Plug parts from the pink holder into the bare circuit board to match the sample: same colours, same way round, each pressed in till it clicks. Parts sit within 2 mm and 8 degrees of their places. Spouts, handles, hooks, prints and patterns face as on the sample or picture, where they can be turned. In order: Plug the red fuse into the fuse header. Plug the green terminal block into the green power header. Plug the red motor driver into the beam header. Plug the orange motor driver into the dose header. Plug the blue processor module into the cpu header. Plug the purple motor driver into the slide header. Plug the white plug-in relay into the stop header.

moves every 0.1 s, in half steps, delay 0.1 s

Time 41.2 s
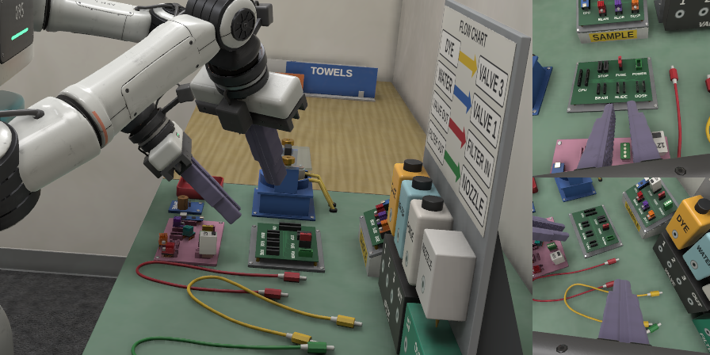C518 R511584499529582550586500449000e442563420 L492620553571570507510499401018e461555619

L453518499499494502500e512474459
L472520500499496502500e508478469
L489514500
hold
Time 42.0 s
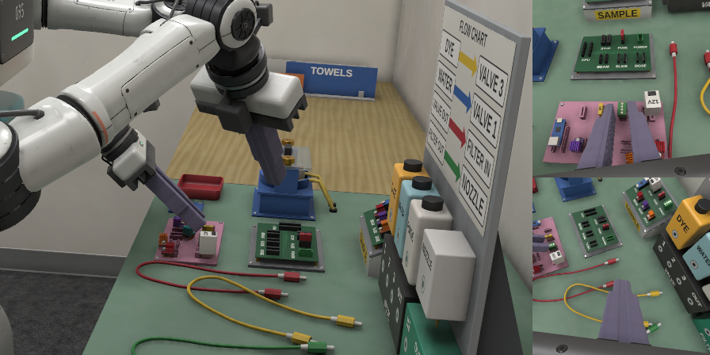C518 R511584499529582550586500449000e442563420 L483625553570571510514500401018e463551612

L500524500
L500520500
L500516500500504500500
L500512500500508500500
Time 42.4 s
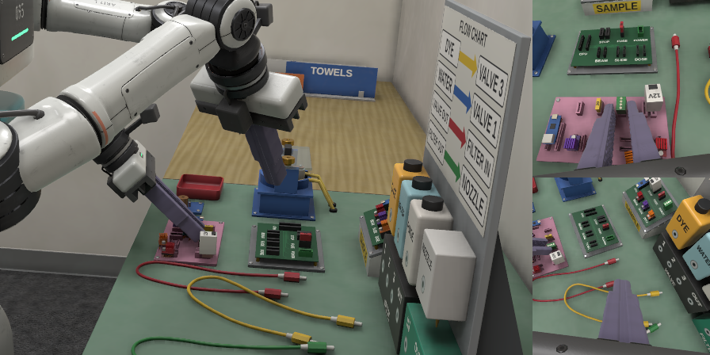C518 R511584499529582550586500449000e442563420 L483629553570571510513500401018e463554611

L500510500500510500500
L498506499500508500500
hold
hold
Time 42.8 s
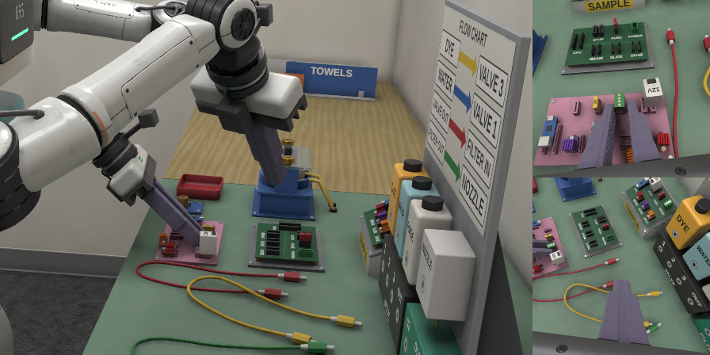C518 R511584499529582550586500449000e442563420 L483630553571571506508500400018e463554613

L502500501500500500482
hold
hold
hold
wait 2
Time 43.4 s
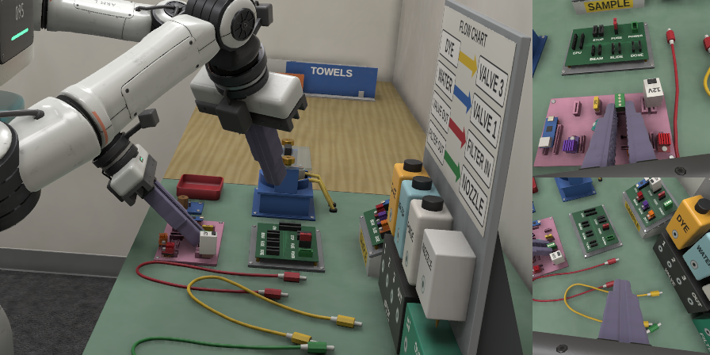C518 R511584499529582550586500449000e442563420 L483630553571571506508501400012e463554613

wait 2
R506512517500492500500 L500488500
R514524536500484500500 L503474499
R523532556500476500500 L521462495500502500500
R528536571500472500500 L540460492500504500500e499462513
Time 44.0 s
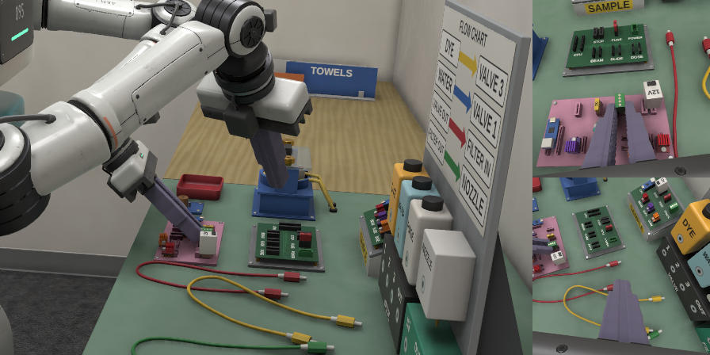C518 R513587504525582552590501456000e447565426 L484626553570571505507500400012e463550614

R529540580500470500500 L568466486500506500500e499460514
R530540583501470498500 L591476482500506500500e497468512
R531538581501472498500 L601486479497506501500e497480512
R531540581501472498500 L601494479498508499500e499490502
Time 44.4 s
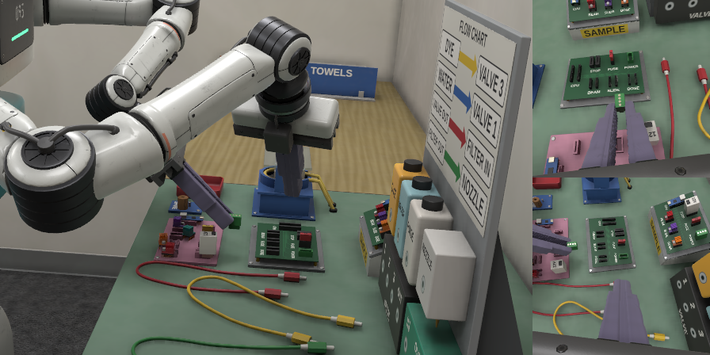C518 R519596522512582556598501478000e458568442 L500620549570571503504501400012e462544617

R531542579499472497500 L593504483498508499500
R528542576499474497500 L581510485498506499500
R523538563500480500500 L561516487
R519532546500484500500 L539520489501504498500
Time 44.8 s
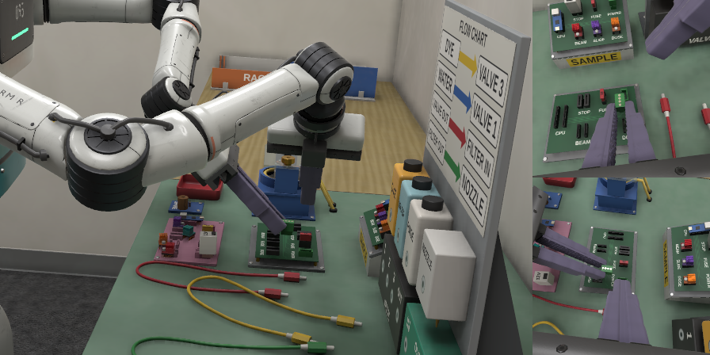C518 R525605539500582557600501499000e466568461 L519621546570571500499500400012e463545615

R512526529501490498500 L520520493
R508522518501496498500 L510516497
R503514508 L503510499
hold
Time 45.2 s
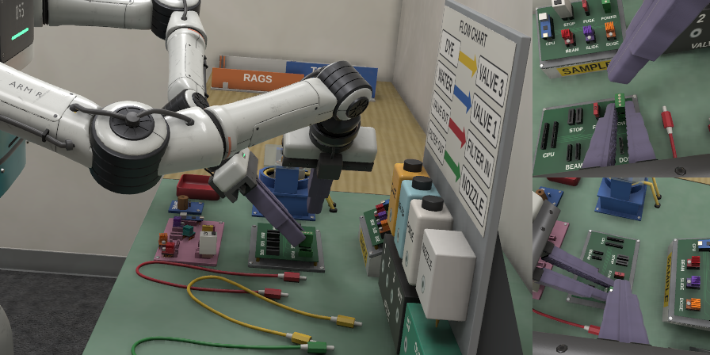C518 R528611545496582558600501505000e467568467 L524625545571571499498500400012e463547613

hold
hold
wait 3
R500498500
hold
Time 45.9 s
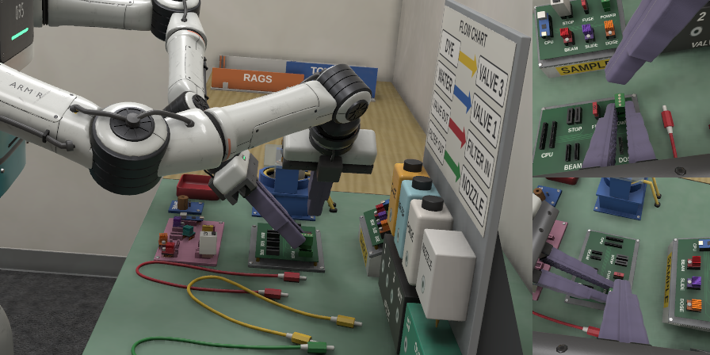C518 R528611545497582557600500505000e467568467 L523625545571571499498500400012e463547614

hold
hold
R497516507 L500504500499496502500
R496532516 L501506503499492502500
R496538516 L502506501500494500500
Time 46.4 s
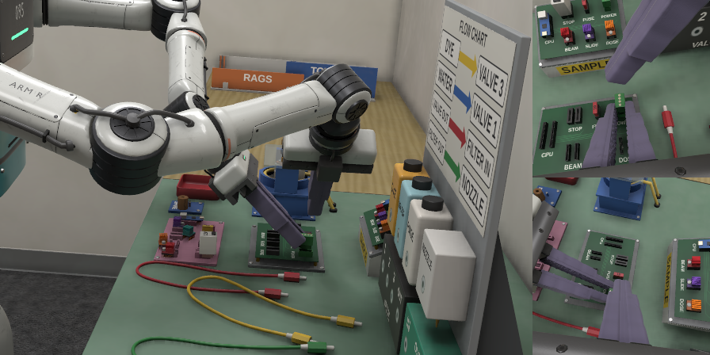C518 R527613546497582557600500505000e467569468 L524625545570571500500500400012e463548613

R498532510 L500506500
R500524504 L498506499
R499516502 L498508499501500503500
R500508500
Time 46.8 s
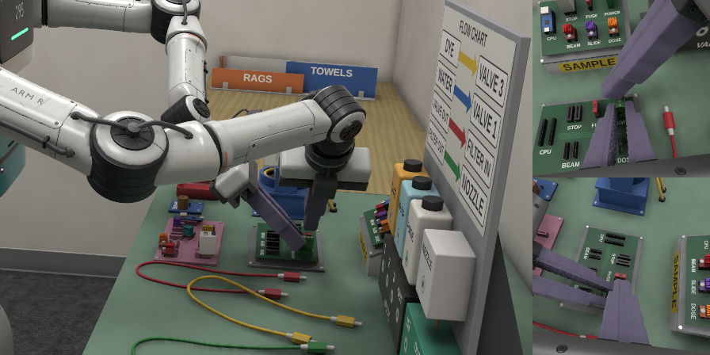C518 R527619548497582557600500505000e466571469 L524626545571571502502500400012e463549612

hold
hold
hold
R500506500
R501514498499498497500
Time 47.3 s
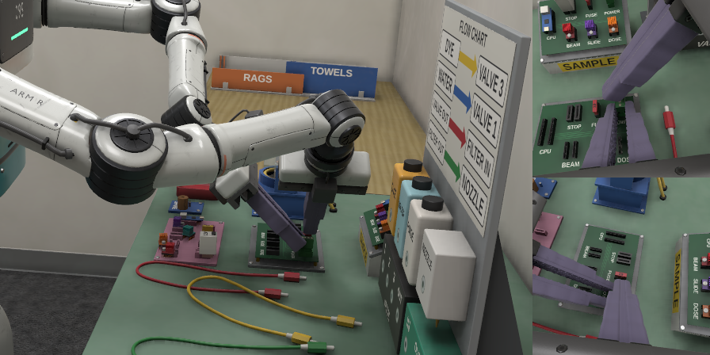C518 R527620548497582557600500505000e466572469 L524626545570571502502501400012e463549612

R501520498 L498508499
R499522497500500500500
R498530495 L498508499
R497538492 L500506500
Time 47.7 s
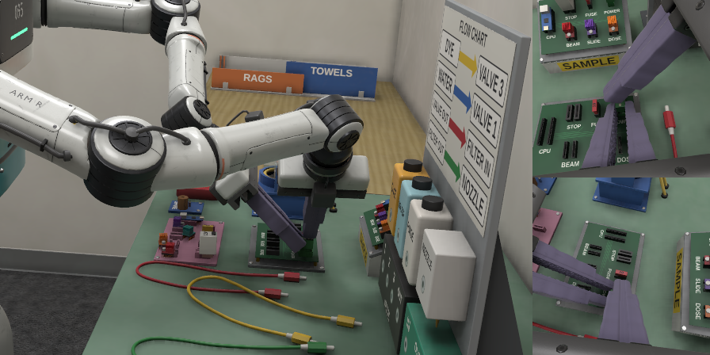C518 R527622548498581558600499506000e465573468 L524627545570571502502500400012e463549612

R497544490
R495546490 L500500500
R496550488
R496554488 L500502500
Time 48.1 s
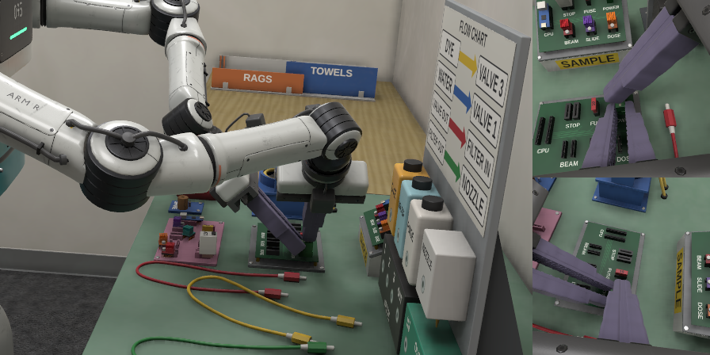C518 R527623547498580560600498506000e465574468 L524628545570572502502501400012e463550612

R494556487
hold
hold
L504504500
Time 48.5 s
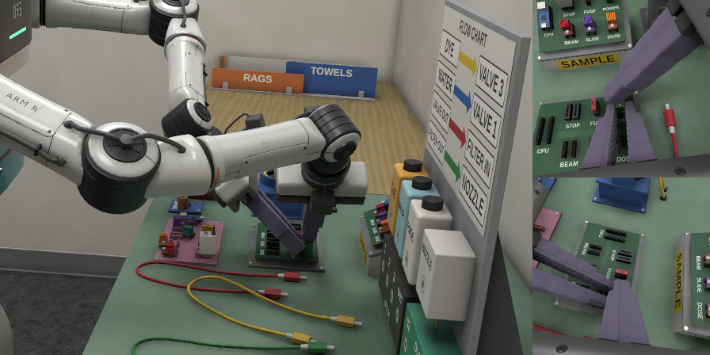C518 R527623547498579561600497506000e465574467 L524628545570571502502501400012e463550612

hold
hold
hold
R497536492492500503500 L502502501499500502513
R497518497496500500500
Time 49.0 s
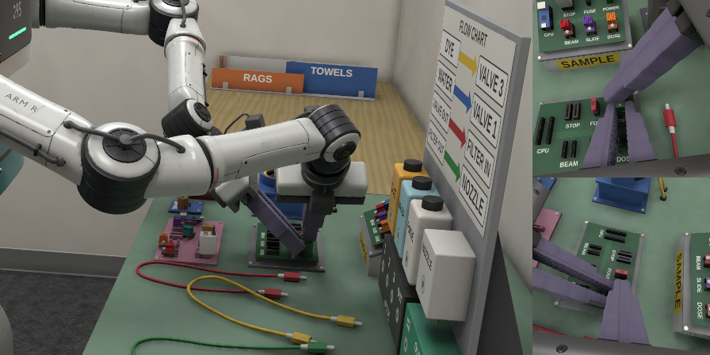C518 R527623547498579561600497506000e465574467 L524628545570572501502500400012e463550612

R499508497498500499500 L500500500
R500498500
R500486500 L502500501
R498470495500502500500
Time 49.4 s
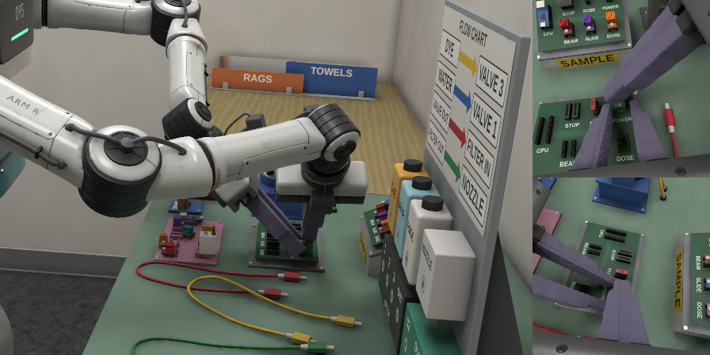C518 R527622547499580560600497506000e465574466 L524628545569572501502500400025e463549612

R492454477500510500500
R486444458499518502500 L500498500
R479438438499524502500 L498488499
R474438425497528501500 L498474499
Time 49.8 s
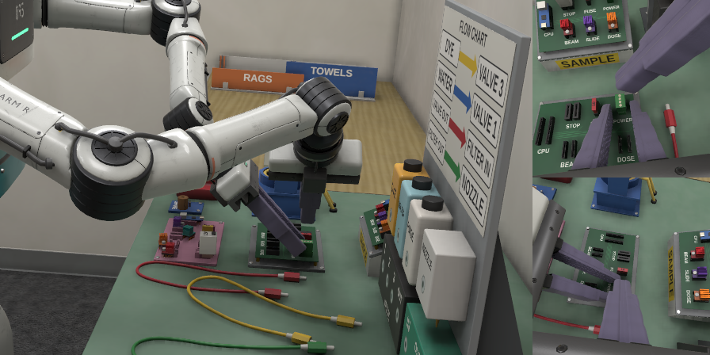C518 R524610539506580560600497493000e462572454 L524627545569572501502500400025e463549612

R470442417497528501500 L486464499
R471444416499528504500 L467460498501502498500
R469446415500528504500 L436470494501504498500
R469446415499530504500e476490458 L407484491500506500500e500486506
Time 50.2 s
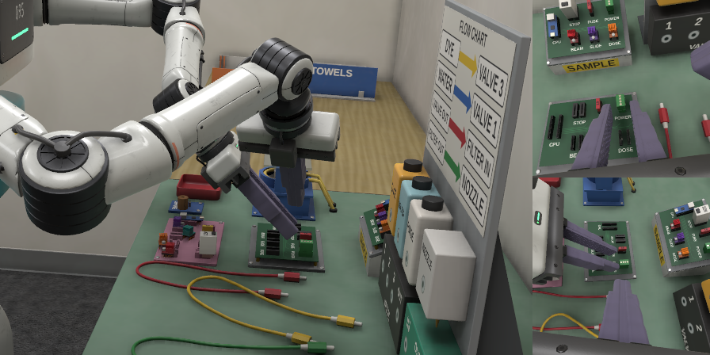C518 R517595518520581555595498469000e453568435 L513619544570571500499500400025e463545615

R470448413499530504500e453478434 L392492490500506500500e501492498
R471452416499528502500 L390500489500506500500e502504490
R477456428499522502500 L389506488500506500500e504512478
R482464448499516502500 L392512490500504500500e506516468
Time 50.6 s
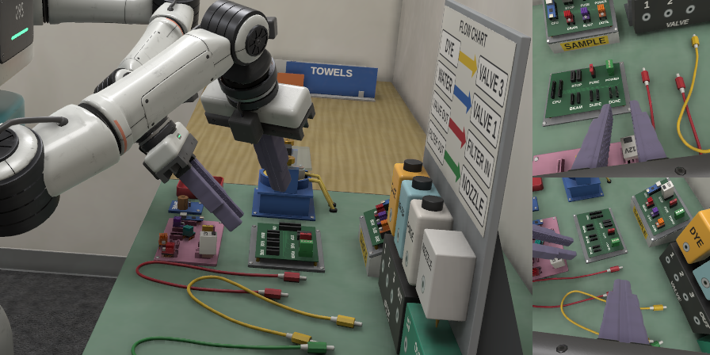C518 R511586503528582550588499452000e443563422 L492618542570571496495500400025e463545613

R491478473 L409516492500504500500
R497494492499502502500 L426520492500504500500
L448524495
R502502501500500500500 L469524496
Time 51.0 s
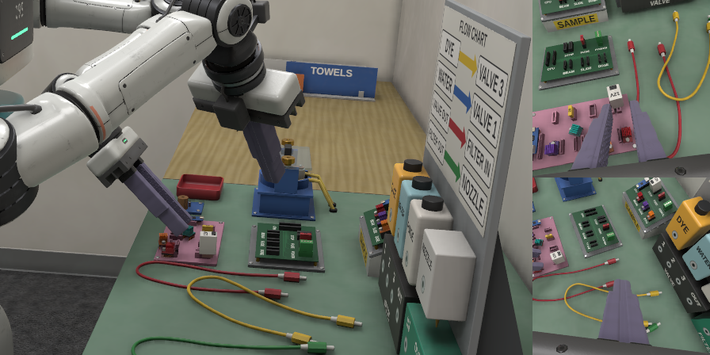C518 R510583499530582549586500449000e441562420 L475622541570571494492499400025e464550606

L486514497
hold
hold
L502510501
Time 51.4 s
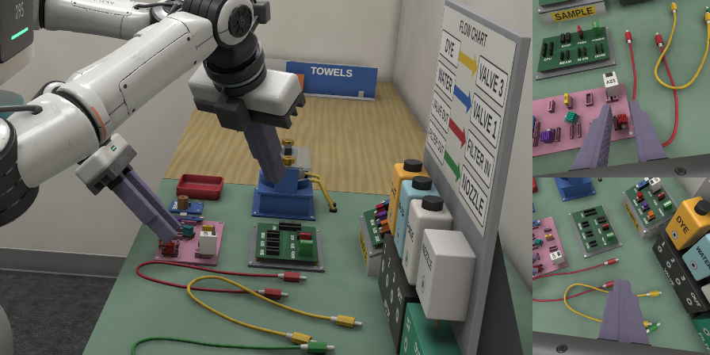C518 R510583499530582549586499449000e441562420 L473624540570571494492500400025e464552604

L503518503
L501518503
L500514500
L500512500502500501500
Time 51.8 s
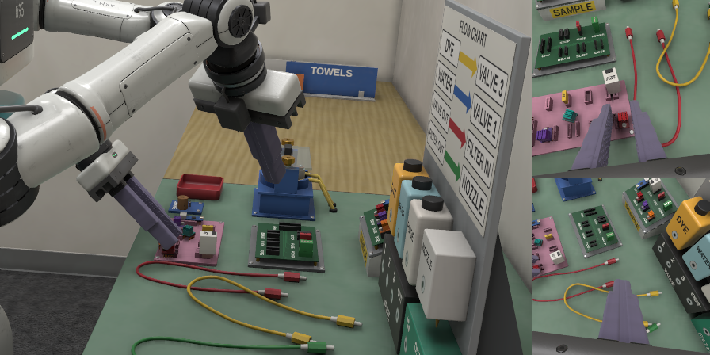C518 R510583499530582549586499449000e441562420 L474627541570571494492500400025e464554605

L500508500
hold
hold
L500500500500500500475
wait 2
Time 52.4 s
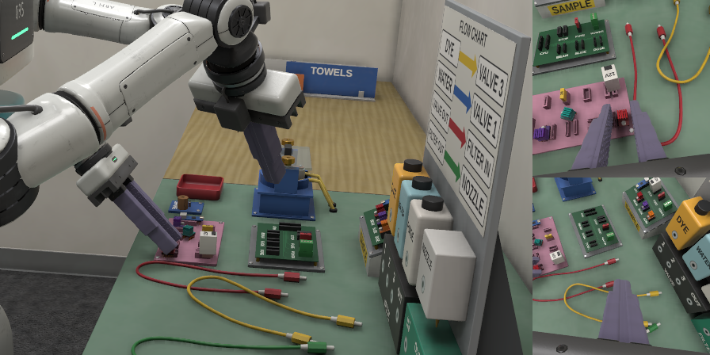C518 R510583499530582549586499449000e441562420 L474628541570571495492500400025e463555604

hold
hold
hold
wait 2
L500486500
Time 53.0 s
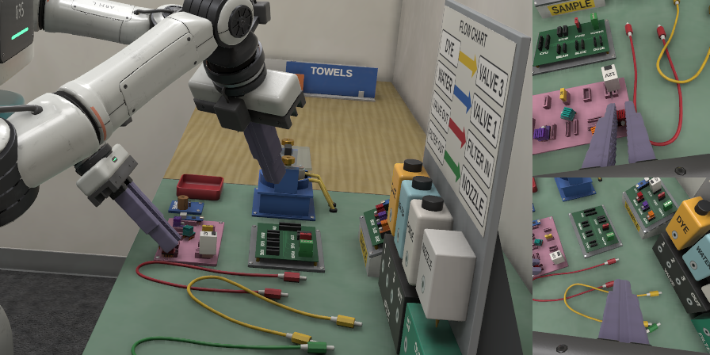C518 R510583499530582549586499449000e441562420 L474628541570571495492500400012e463555604

L502472501e501478498
L512460507500498500500
L526454515
L551454529500498500500
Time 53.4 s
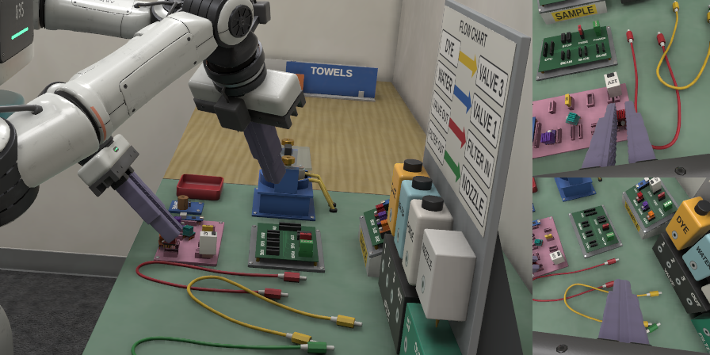C518 R510583499530582549586499449000e441562420 L476622541570571495493500400012e464548608

L573460539500496500500
L585472546498496499500e482464573
L588484550498496499500e479472569
L590496550e478482560
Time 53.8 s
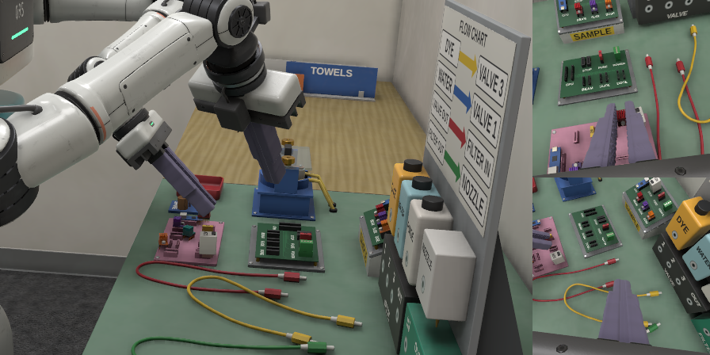C518 R510583499530582549586499449000e441562420 L494614552570571497496500400012e460541623

L588506550500496500500e482494547
L579516544e485506537
L565524536500498500500e490508526
L545528526
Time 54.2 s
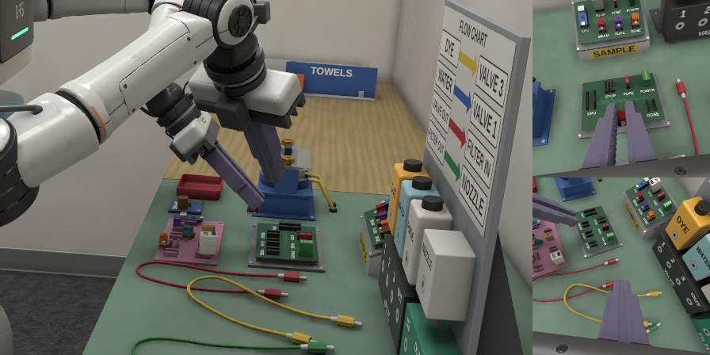C518 R510583499530582549586499449000e441562420 L511617561570571499498500400012e457540631

L528528515501498498500
L514524508
L504520501
L500510500
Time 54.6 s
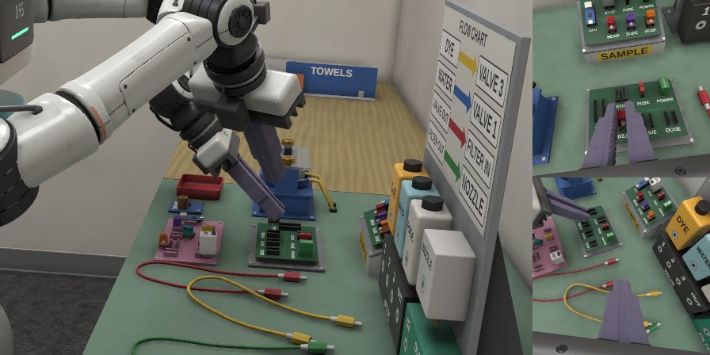C518 R510583499530582549586499449000e441562420 L516622564571571499499500400012e457544632

hold
L500500500
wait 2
L500504500500502500500
L500508500
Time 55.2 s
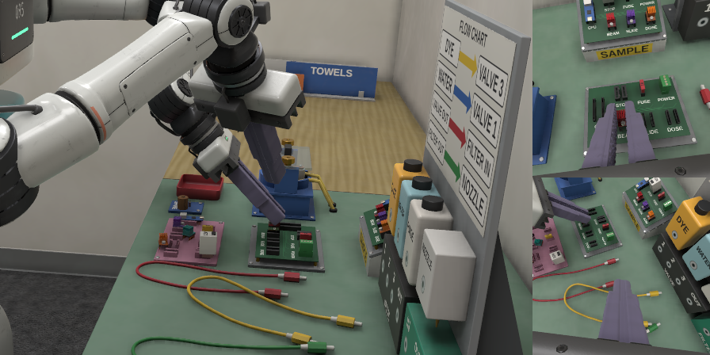C518 R510583499530582549586499449000e441562420 L516623564571571499498500400012e457544632

L500510500500502500500
L498512499
L497516501499500502500
L496520500500500504500
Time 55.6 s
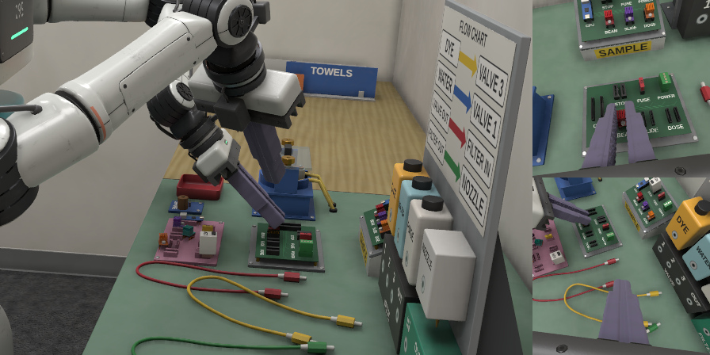C518 R510583499530582549586499449000e441562420 L515625563571571498498500400012e457546632

L496516500500500504500
L496512500
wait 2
L497506501499500502500
L500502500499500502513
L500500500
